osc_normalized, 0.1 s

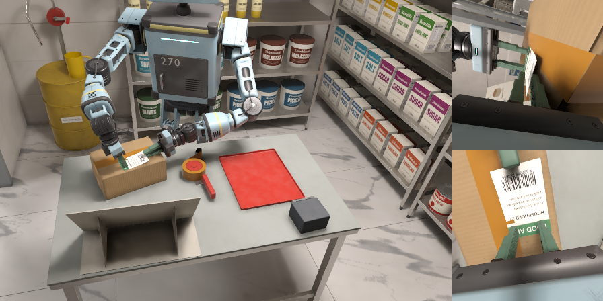R 577 -142 134, -16 22 -96, 78 62 1, 36. L 512 -59 140, 62 -76 -21, -12 18 -98, 12. Base. Camera 1684 365 1124, -79 -6 -61, -12 99 6

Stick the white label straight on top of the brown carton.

[-0.001, 0.003, 0.003, 0.000, 0.000, 0.000, 0.35, -0.036, 0.047, 0.011, 0.000, 0.000, 0.000, 0.78, 0.000, 0.000, 0.000]
